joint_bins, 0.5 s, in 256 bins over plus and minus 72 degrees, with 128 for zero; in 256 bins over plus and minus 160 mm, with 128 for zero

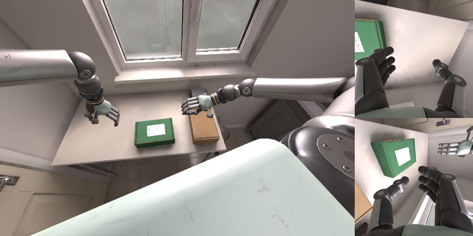R joints 83 82 -112 116 -18 27 53, 462 -209 244, 23 84 -49, 13 48 87, 20, tips 0 -20 145, 23 18 146, 0 18 146, -23 18 146. L joints 113 22 -125 98 -73 11 57, 551 199 252, 5 23 -97, 23 95 23, 84, tips 0 52 145, 23 -51 147, 0 -50 147, -23 -50 147. Torso joints 896. Base. Head -21 56. Camera 120 -27 760, 51 -20 -84, -36 -93 0

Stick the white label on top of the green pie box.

128 128 128 128 128 128 128 42 128 128 128 128 128 128 128 128 128 128 128 128 128 128 128 128 128 128 128 171 128 128 128 128 128 128 128 128 128 128 128 128 128 128 128 128 128 128
